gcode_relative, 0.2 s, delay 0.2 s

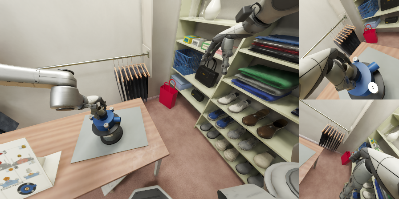R 499 -323 528, 0 0 -100, 100 0 0, 104, tips 9 -10 133, 25 112 135, 7 113 135, -11 113 131. L 538 215 259, 1 0 -100, -99 14 -1, 55, tips 13 -17 134, 26 -88 135, 7 -88 136, -11 -47 60. Base. Camera 138 -11 700, 73 -10 -68, -13 -99 0

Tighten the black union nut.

T1 G91 G1 X0.3 Y-0.7 Z-0.3
T2 G91 G1 X1.3 Y-0.8 Z0.2 A-0.1 B0.0 C21.3 S69.0
T2 M100 (thumb) -0.6 2.3 0.0
T2 M100 (index) -0.5 -2.0 0.0
T2 M100 (middle) 0.0 -2.8 -0.5
T2 M100 (ring) 0.0 0.5 4.5
